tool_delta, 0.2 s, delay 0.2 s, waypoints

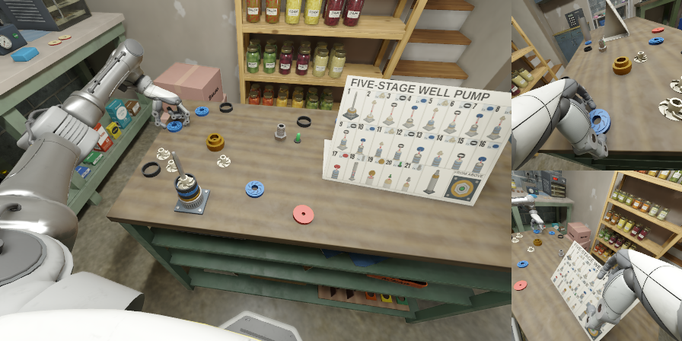R 468 159 314, -28 96 -7, -24 0 97, 38, tips 13 14 127, 17 88 129, 7 47 80, -11 43 71. L -295 502 638, 6 96 -29, -97 0 -23, 36, tips 13 -15 126, 16 -86 127, 6 -47 80, -11 -44 71. Base. Camera 512, 0 76 65, 100 0 0

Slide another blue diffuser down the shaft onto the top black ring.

R499500500500500500501t500500500m500500499r500500499 L498500505500500499493t500496498i500506496m500500500r500500500
